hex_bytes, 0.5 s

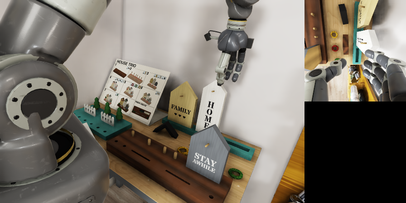R 291 166 712, 6 99 14, 61 -15 78, 45, tips 0 -35 176, 30 33 178, 0 33 178, -30 33 178. Base. Camera 492, 3 38 93, 100 -8 0

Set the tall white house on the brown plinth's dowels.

91AAB78777D582A80AB34800800800800800800800800800800800800800800800
